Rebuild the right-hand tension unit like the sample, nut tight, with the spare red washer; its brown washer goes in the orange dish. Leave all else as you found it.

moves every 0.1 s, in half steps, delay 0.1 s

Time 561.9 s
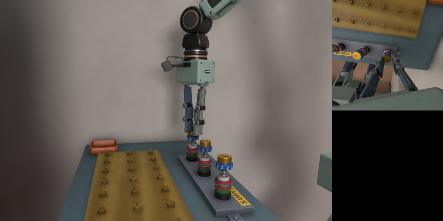C509 R519544419501600500449501586026e582431376

R499500498501546502500
R499500498501546502500
R499500498501546502500
R499500498501548502500
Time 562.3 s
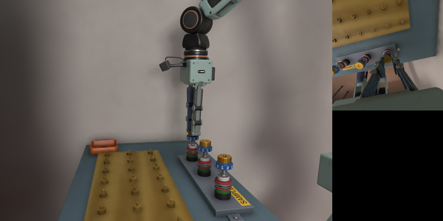C509 R519544418501600500483500599026e581431375

R499500498501546502500
R499500498500546500500
R499500498500546500500
R499500498500544500500e503498501
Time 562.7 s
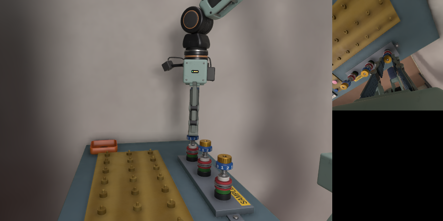C509 R519544418500600500519500598026e581431374

R499500498500528500500
hold
hold
R499500498500482500510
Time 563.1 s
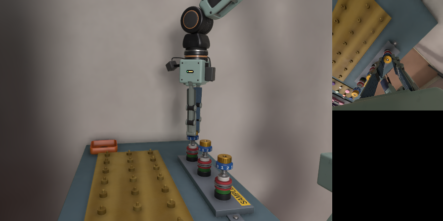C509 R519544418500600500540500592026e581431374

R499500498500460500500
R499500498500430500500
R501500502500408500500
R501500502500398500500
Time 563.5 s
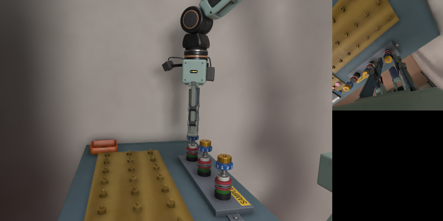C509 R518544418500600500520500598036e581431375

R498500501502396499500
R500500500502396499500
R500498500500396500500
R501498502500398500500
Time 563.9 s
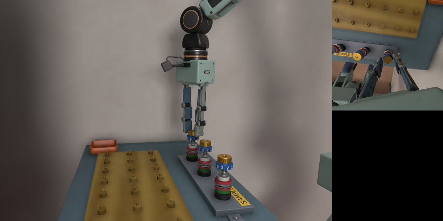C509 R518544418501600500438500578036e582431377

R500500500500396500500
R500502500500396500500
R500500500500396500500
R500500500500398500500
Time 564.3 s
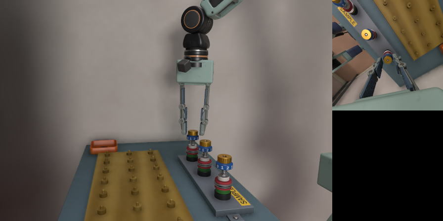C509 R518544418500600500401500511036e584430378

R500500500500396500500
R500500500500398500500
R500500500502398499500
R500500500502396499500
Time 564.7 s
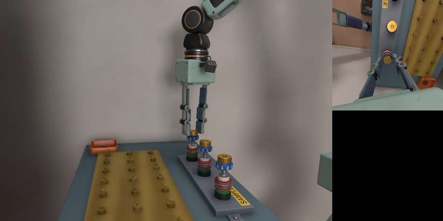C509 R518544418499600500422500438036e585430380

R500500500499396498500
R500500500499398498500
R500500500500402500500
R500500500500422500500
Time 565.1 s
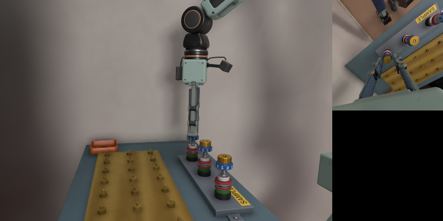C509 R518544418500600500489500401036e585430382

R500500500500448500481
R500500500500472500500
R500500500500488500500
hold
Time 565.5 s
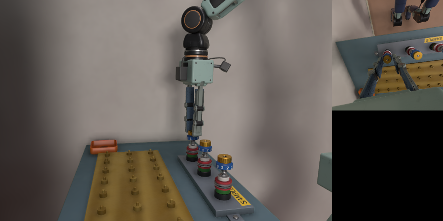C509 R518544418500600500532500405030e586430382

R501500497500498500500
hold
hold
hold
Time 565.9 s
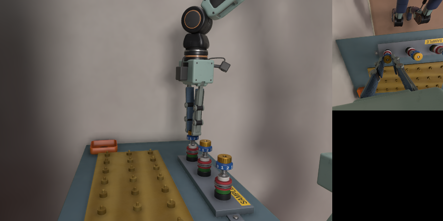C509 R518544418500600500534500406026e586430383

hold
R501500497500520500500
R501500497500544500500
R501500497500568500500
R501500497500586500500
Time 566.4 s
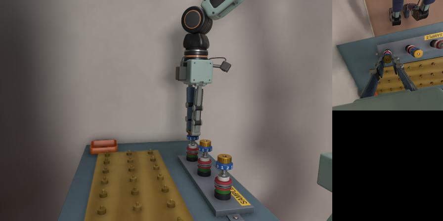C509 R518544418500600500519500402026e586430382

R501500497500594500500e501500497
R501500497500598500500
R501500497500598500500
R501500497500596500500
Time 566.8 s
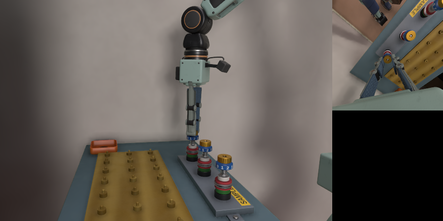C509 R518544418500600500462500408026e585430381

R501500497500580500500
R501500497500564500500
R501500497500556500500
R501500497500556500500
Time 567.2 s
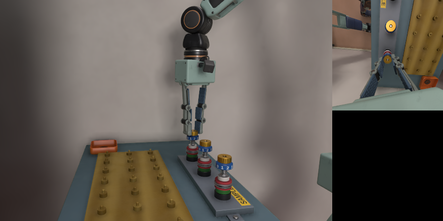C509 R518544418500600500414500449026e584430380

R501500497500556500500
R501500497500554500500
R501500497498554501500
R501500497498554501500
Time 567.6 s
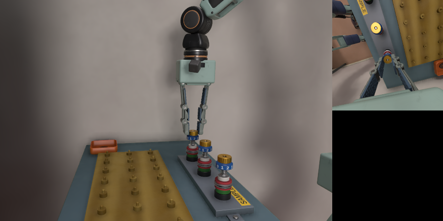C509 R518544418500600500400501492026e584430379

R501500497501554502500
R501500497501554502500
R501500497498554501500
R501498497499554503500
